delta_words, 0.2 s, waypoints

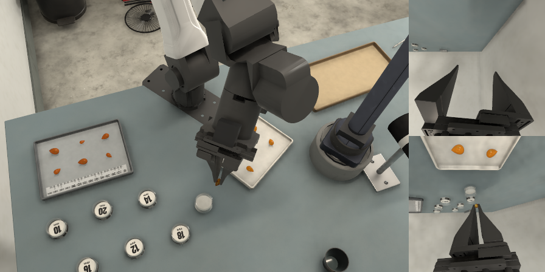R 35 516 225, -26 74 -62, 92 -1 -39, 7. L 303 415 -71, -74 54 -40, 35 -21 -92, 75. Camera 581, 2 87 50, 100 -2 0

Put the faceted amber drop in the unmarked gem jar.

R left 19 down 14 near 18 tipnear 1 ccw 2 tipleft 1 close 5
